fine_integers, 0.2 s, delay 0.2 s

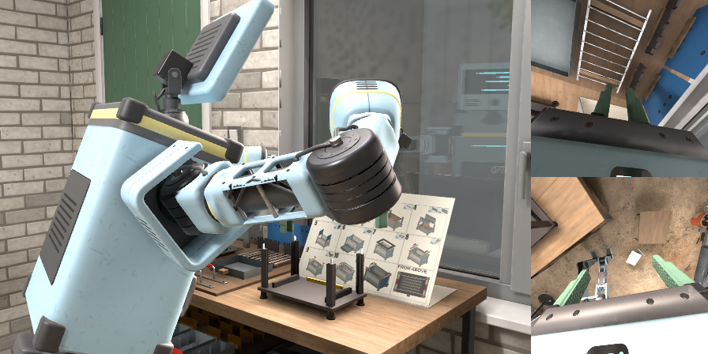R 330 -340 305, 1 0 -100, 0 -100 0, 110. L 593 387 118, -1 1 -100, 90 44 0, 26. Base. Camera -263 -1110 482, 46 88 -11, 89 -46 0
32978,-34035,30476,31393,9,121,11000,59274,38668,11812,-16549,-26602,-58,2562,0,0,0

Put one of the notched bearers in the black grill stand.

32971,-34040,30513,31398,12,131,11000,62569,41943,10070,-18006,-25696,-219,2562,-16,2,2
